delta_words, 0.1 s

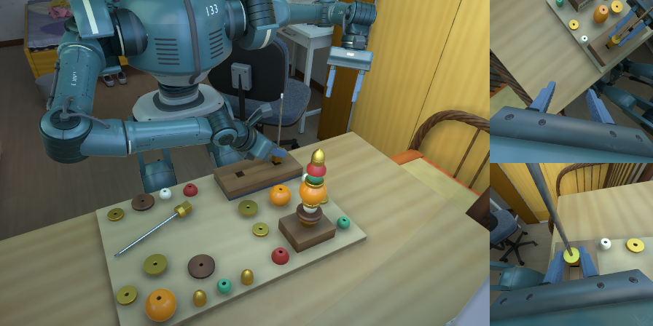R 83 532 732, 65 61 46, 58 -1 -82, 29. L 266 435 854, -17 91 -39, -91 0 40, 60. Base. Camera 1404, 0 62 79, 100 0 0

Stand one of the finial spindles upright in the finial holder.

R down 5 ccw 1 close 10
